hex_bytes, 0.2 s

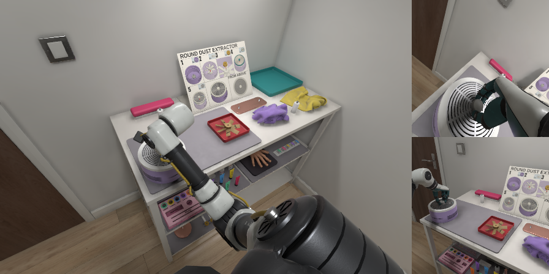R -139 516 477, -1 100 1, -60 -1 80, 21, tips 15 28 124, 23 65 126, 6 63 125, -10 43 56, -22 42 51. Base. Head -47 42. Camera 1426, 3 69 72, 100 -4 0

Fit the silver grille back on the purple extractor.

7FF7FB808800800800F007EE7F280180E81380E800800800800800800800800800800800800800800
